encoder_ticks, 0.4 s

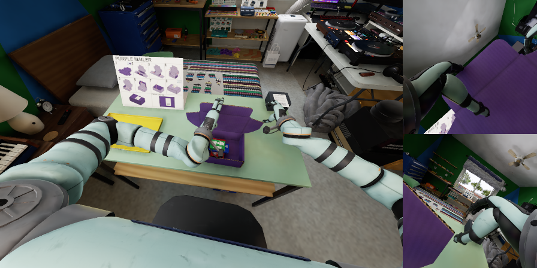R joints 37 55 -50 106 5 -51 107, 573 -204 185, 56 25 -79, 83 -9 56, 63, tips 13 1 104, 18 78 105, 4 77 105. L joints 57 36 -84 118 -10 -102 130, 475 17 244, 84 -18 -51, -50 10 -86, 81, tips 13 11 103, 18 -98 100, 3 -90 105. Torso joints 321. Base. Head 10 52. Camera 91 12 640, 56 11 -82, 17 -98 -1
2471,2677,1479,3259,2105,1473,3261,63,13,1,104,18,78,105,4,77,105,2694,2462,1093,3395,1932,890,3526,81,13,11,103,18,-98,100,3,-90,105,321,0,0,2048,2163,2639

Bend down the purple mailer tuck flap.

2473,2674,1477,3252,2104,1477,3260,64,13,1,104,18,78,105,4,78,105,2660,2446,1059,3385,1908,870,3546,81,13,11,103,18,-79,107,4,-90,105,322,0,0,2048,2163,2639
